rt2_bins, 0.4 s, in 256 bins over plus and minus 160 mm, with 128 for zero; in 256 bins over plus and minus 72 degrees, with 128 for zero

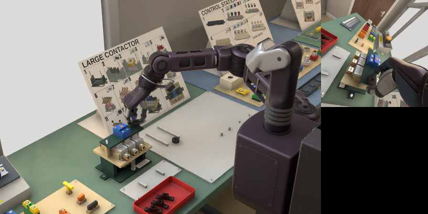R 540 -12 132, -1 -1 -100, 32 95 -1, 15, tips 12 20 104, 13 59 106, 6 36 60, -8 34 54, -18 33 48. Base. Camera -394 896 979, 58 -63 -52, -74 -67 -1

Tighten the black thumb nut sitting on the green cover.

0 128 128 128 128 128 115 255 128 133 126 129 124 127 128 128 128 129 128 128 128 128 127 128 128 128
